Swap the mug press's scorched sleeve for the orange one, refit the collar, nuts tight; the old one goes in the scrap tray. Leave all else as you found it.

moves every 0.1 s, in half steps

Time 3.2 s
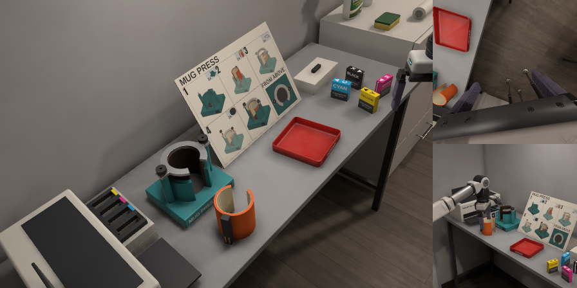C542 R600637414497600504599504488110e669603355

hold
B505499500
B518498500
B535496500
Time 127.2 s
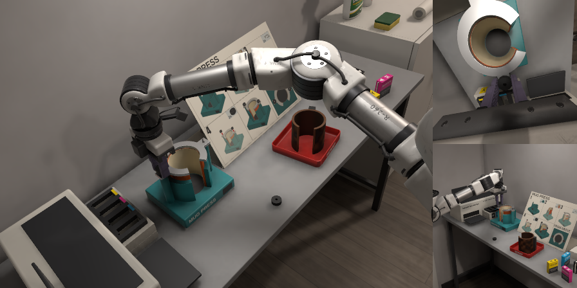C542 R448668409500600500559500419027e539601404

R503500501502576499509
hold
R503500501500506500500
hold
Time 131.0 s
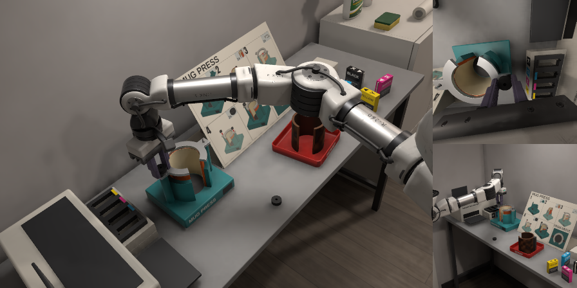C542 R448668410500600500439500421027e539614408

hold
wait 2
R500500500500548500500
R500500500501598502500
R500500500501624502500
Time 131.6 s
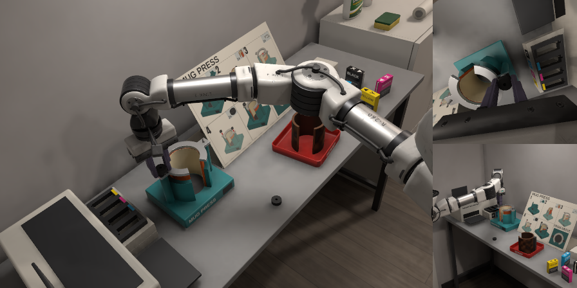C542 R448668410500600500412500453027e539614407

R498500501501624502500
R498500501501624502500
R498500501501626502500
R498500501501626502500
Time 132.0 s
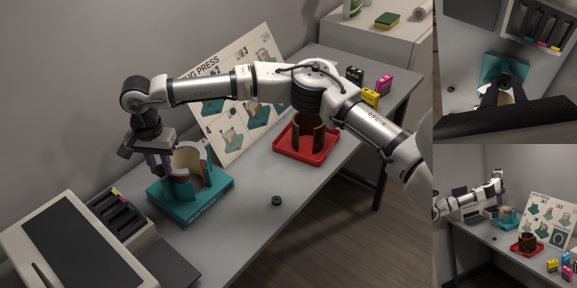C542 R448668410501600499407501537027e539612407

R498500501501626502500
R498500501503626501500
R498500501503626501500
R498500501504624502500
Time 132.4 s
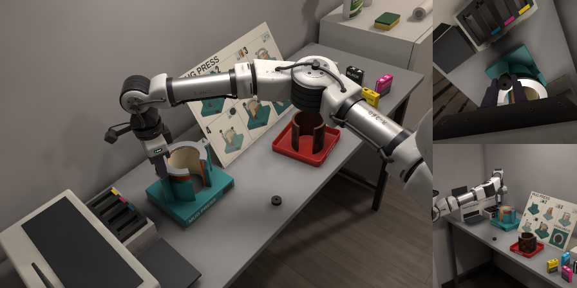C542 R448668410501600499469501595027e539611407

R498500501504624502500
R498500501503626501500
R498500501503626501500
R498500501503626501500
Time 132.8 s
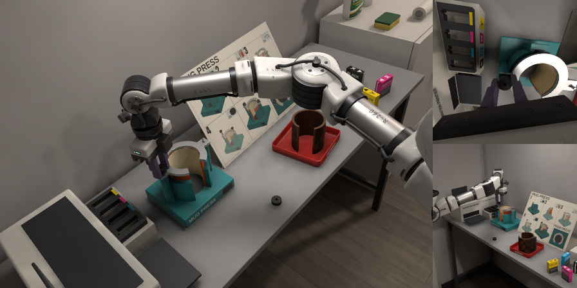C542 R448668410500600499553501585027e539609407

R498500501503624501500
R498500501504624500500
R499500503504626500500
R499500503502626499500
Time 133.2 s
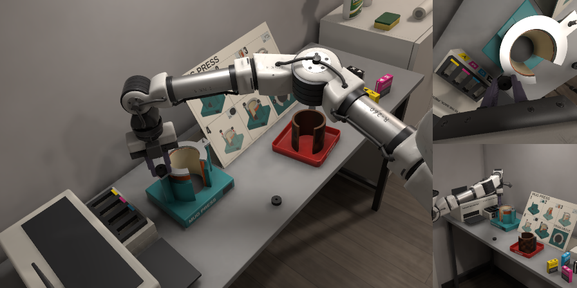C542 R448668410500600500599500514027e539606406

R499498503502626499500
R499498503502624499500
R499498503502624499500
R499498503502626499500
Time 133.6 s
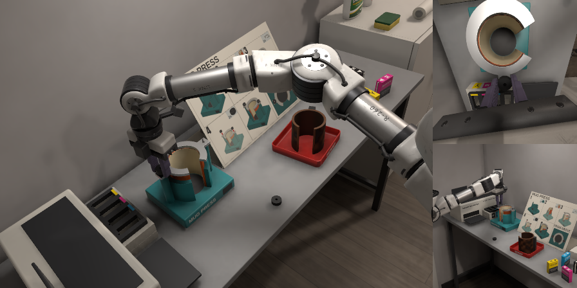C542 R448668410500600499575500434027e539604405

R499498503502618499510
R499498503502578499509
hold
hold
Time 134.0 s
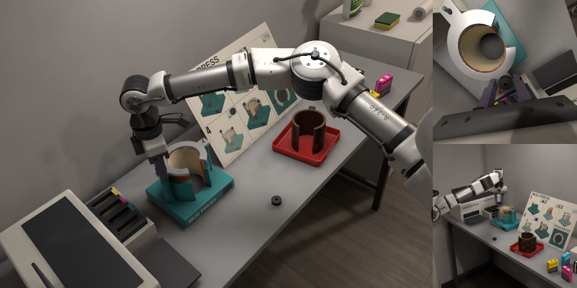C542 R448668410500600500538500408036e538601404

R500500500500500500500
hold
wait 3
R500502500500452500500
R500502500500402500500
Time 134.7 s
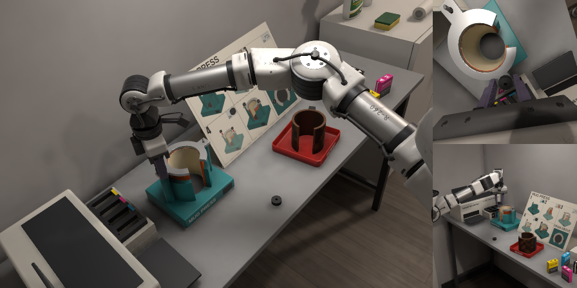C542 R448668410500600500547500412036e539602404

R500500500500376500500
R500498500499376498500
R502500499501376497500
R499502498500374500500
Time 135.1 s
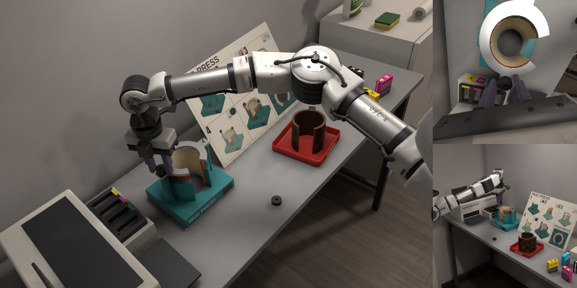C542 R448668410500600500598500479036e539605405

R500500500500374500500
R500500500499374498500
R500500500499376498500
R499500498500376500500
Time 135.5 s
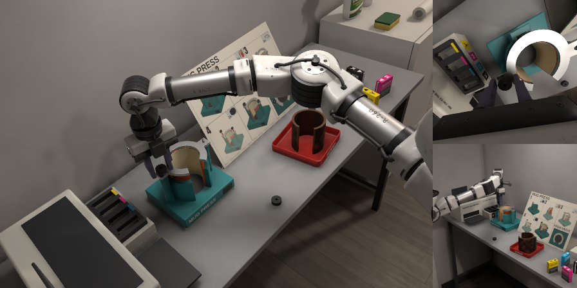C542 R448668410500600500579500561036e539608406

R500500500500374500500
R500500500499374498500
R500500500499374498500
R500500500499376498500
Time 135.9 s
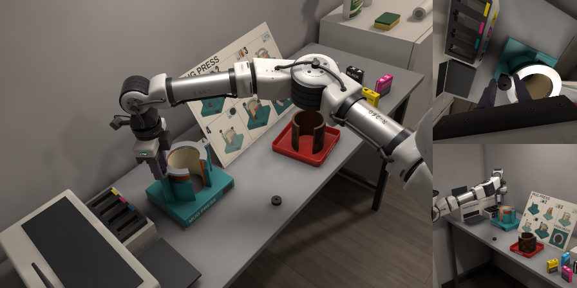C542 R448668410500600500504500600036e539610407

R500500500500376500500
R500502500499376498500
R500502500497374499500
R500500500497374499500
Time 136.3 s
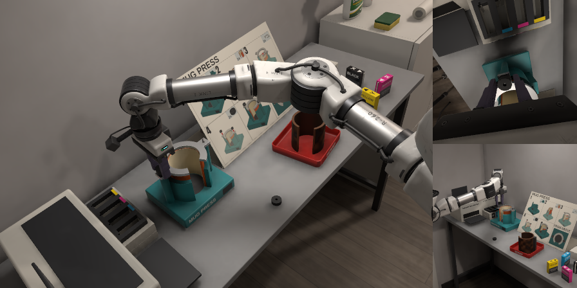C542 R448668410500600500426500567036e539612407

R501500502500374500500
R500500500500376500500
R500500500499376498500
R500500500499376498500
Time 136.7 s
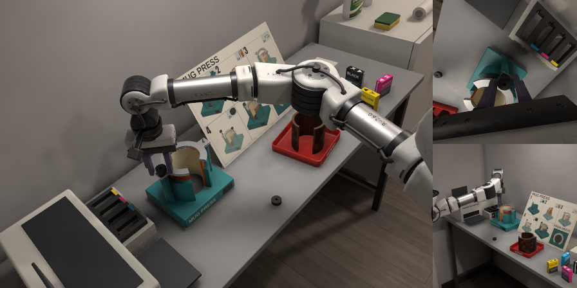C542 R448668410500600500401500487036e539613407

R500500500499374498500
R500500500500382500464
R500500500500422500500
R500500500
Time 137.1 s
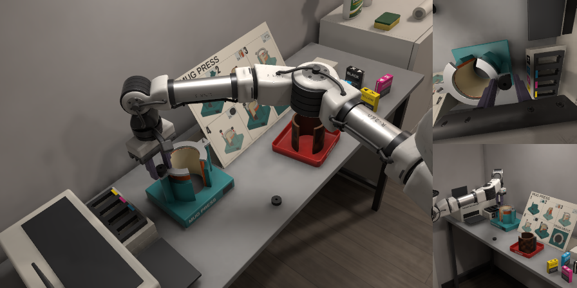C542 R448668410500600500437500422036e539615408

hold
R499500498500500500500
hold
hold
R500500500
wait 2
R500500500500548500500
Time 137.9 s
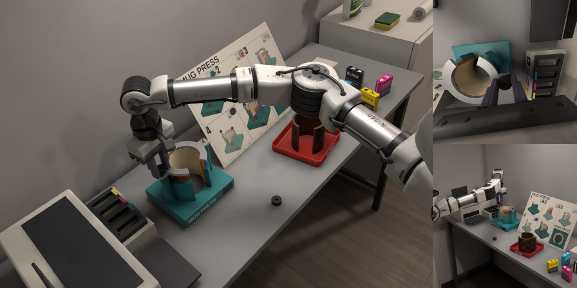C542 R448668410500600500439500421027e539615408

R500500500500598500500
R500500500501624502500
R500500500501624502500
R500500500501624502500
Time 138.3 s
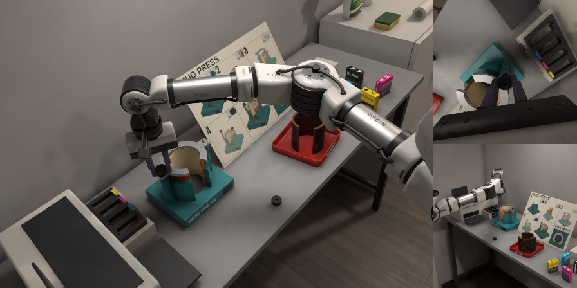C542 R448668410500600500401500483027e539613407

R500500500501626502500
R497500499501626502500
R497500499501626502500
R497500499503624501500
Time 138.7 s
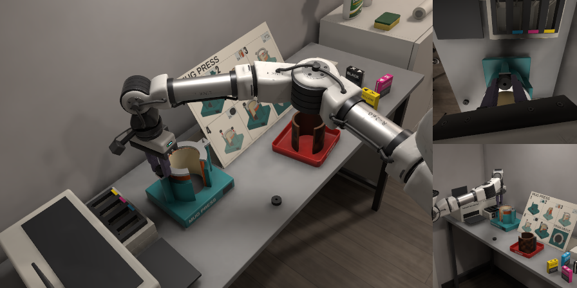C542 R448668410500600499424501565027e539612407

R498500501503624501500
R498500501503626501500
R498500501504626502500
R498500501504626502500
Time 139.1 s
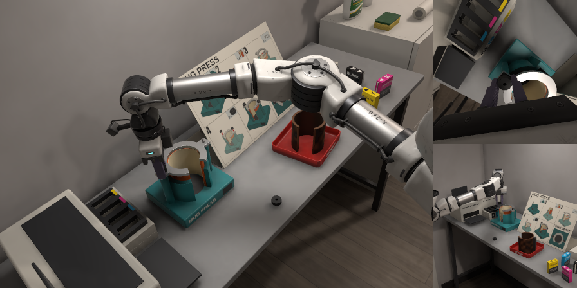C542 R449668410500600499501501600027e539610407

R498500501503624501500
R498500501503626501500
R497500502503626501500
R497500502503626501500
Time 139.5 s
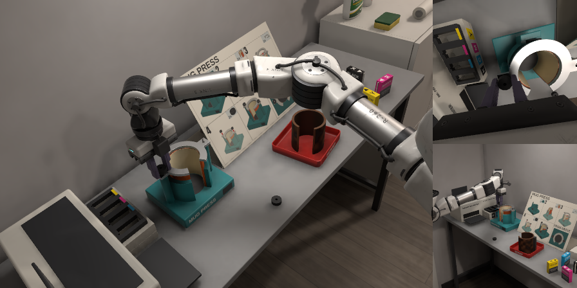C542 R448668410500600499577501564027e539608406

R499500503503624501500e496476493
R499500503504624500500
R499500503504626500500
R499500503502626499500
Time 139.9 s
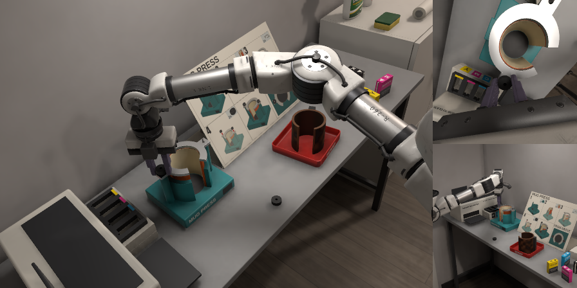C542 R448668409500600500598500482027e539604405

R499500503502626499500
R499500503502626499500
R499500503502618499510
R499498503500576500509
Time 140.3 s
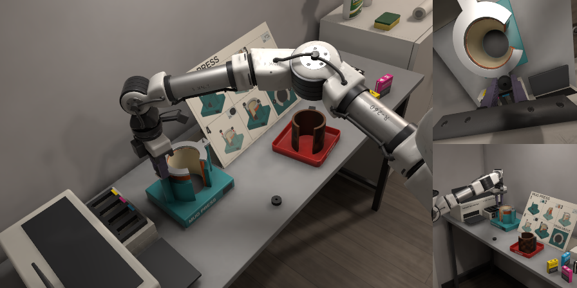C542 R448668409500600500551500414027e538601404

R499498503500532500500
hold
hold
hold
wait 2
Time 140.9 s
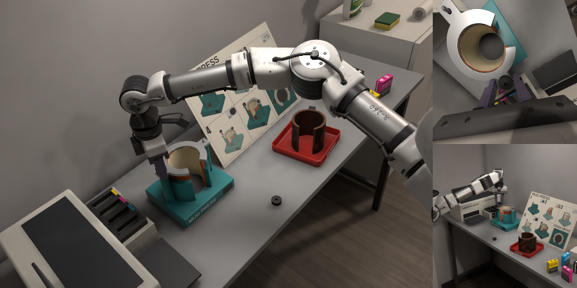C542 R448668410500600500538500408036e538601404

R500502500500452500500
R500502500500402500500
R502502499500376500500
R500500500500376500500
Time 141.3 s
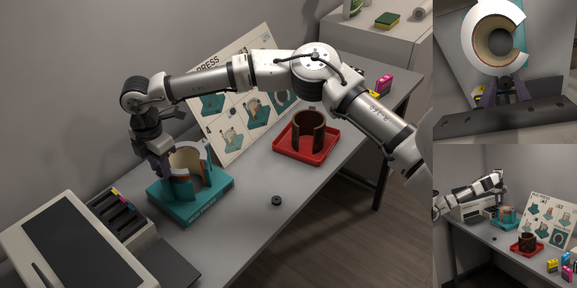C542 R448669410500600500580500440036e539603405

R500498500500376500500
R500500500499374498500
R500500500499374498500
R499500498500374500500
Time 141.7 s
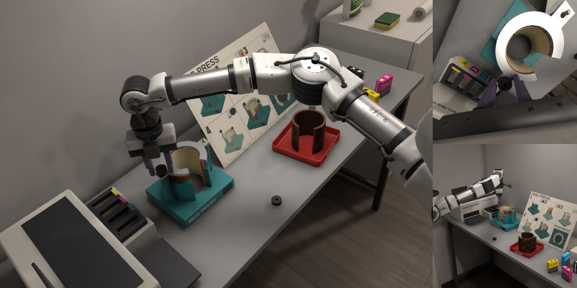C542 R448668410500600500597500522036e539606406

R499500498500374500500
R500500500500376500500
R500500500499376498500
R500502500499376498500
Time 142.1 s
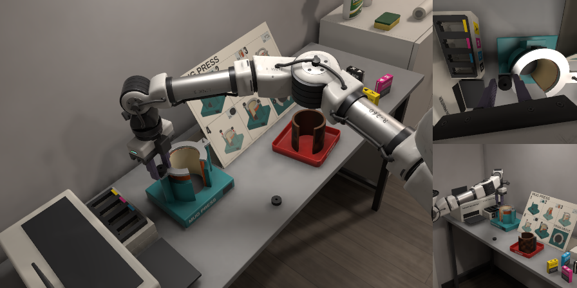C542 R448668410500600500546500589036e539608406

R500500500499374498500
R500500500500374500500
R500500500500374500500
R500500500499376498500
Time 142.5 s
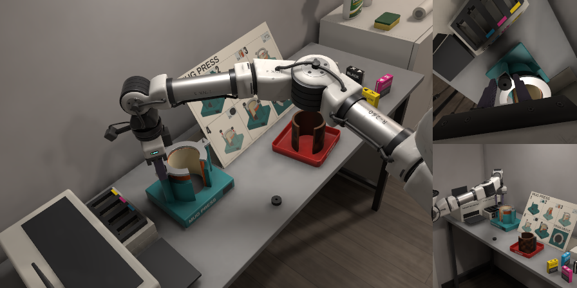C542 R448668410500600500461500592036e539610407

R500500500499376498500
R500500500497374499500
R500500500498374501500
R501500502500376500500
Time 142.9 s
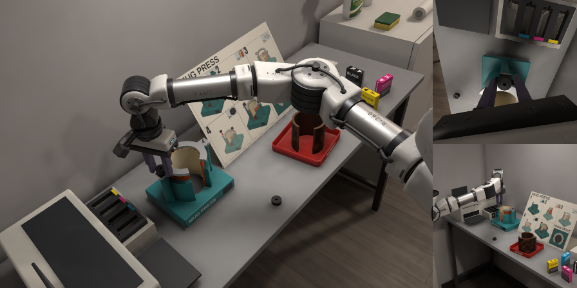C542 R448668410500600500404500529036e539612407

R500500500500376500500
R499500498499374498500
R500502500499374498500
R500502500501382497464
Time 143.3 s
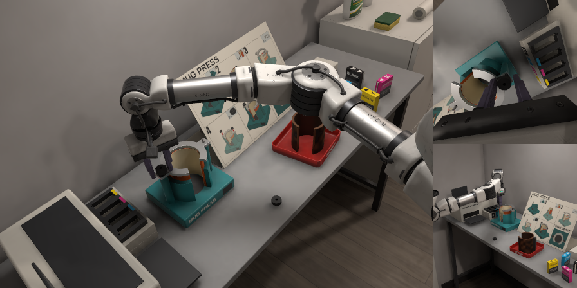C542 R448668410500600500416500446036e539614408

R500500500500424500500
R499498498500468500500
hold
R500500500
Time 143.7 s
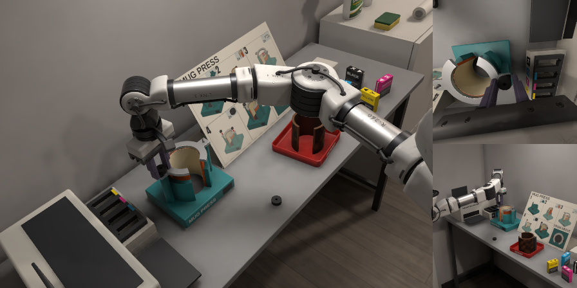C542 R448668410500600500439500420027e539614408

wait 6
R499500498
hold
hold
R499500498500548500500
R499500498501598502500
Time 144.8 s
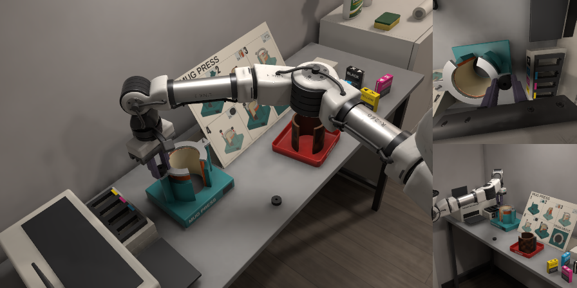C542 R448668410500600500431500427027e539614407

R499500498501624502500
R499500498501626502500
R499500498501626502500
R499500498501626502500
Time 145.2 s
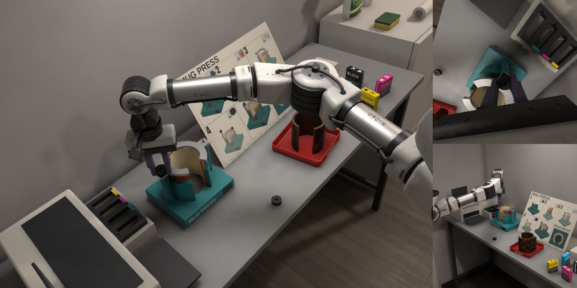C542 R448668410501600500400501505027e539613407

R499500498501626502500
R499500498501626502500
R497500499501626502500
R497500499503626501500
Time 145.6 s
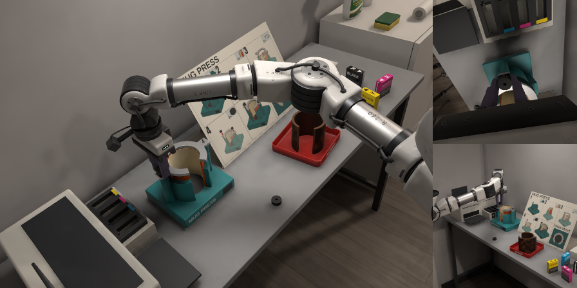C542 R448668410501600499440501580027e539611407

R497500499504626502500
R497500499504626502500
R497500499504626502500
R497500499503626501500
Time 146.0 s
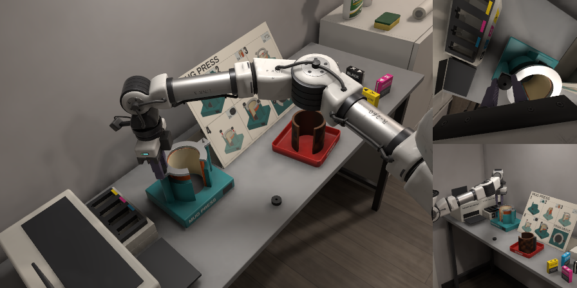C542 R448668410500600499522501598026e539609407

R497500499503626501500
R498500501503626501500
R498500501503626501500
R498500501503626501500
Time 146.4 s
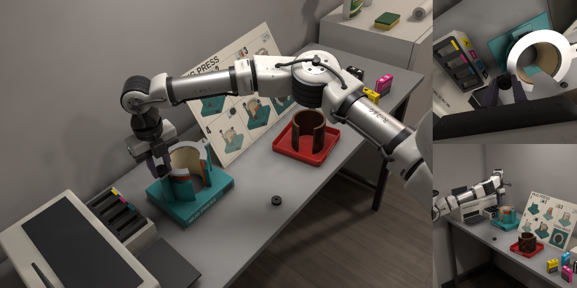C542 R448668410500600499589501546026e539607406

R498500501503626501500
R498500501503626501500
R498500501502626499500
R498500501502626499500
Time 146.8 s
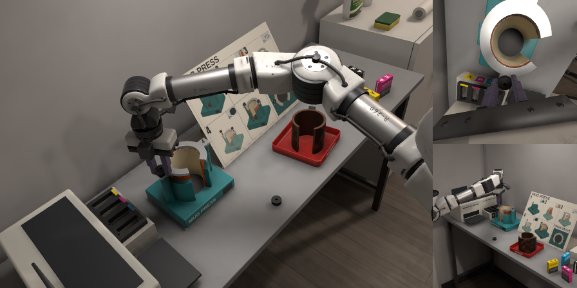C542 R448669409500600499592500461026e539605405

R498500501502626499500
R498500501502618499510
R500500500502578499509
hold
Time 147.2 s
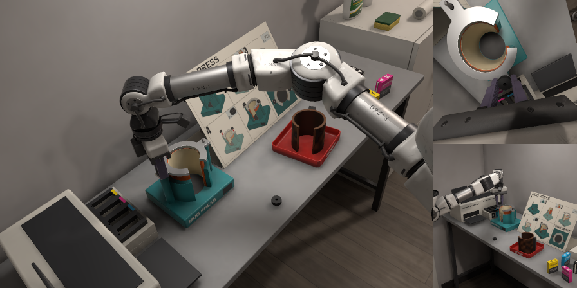C542 R448669409500600500540500408026e538602404

hold
hold
hold
hold
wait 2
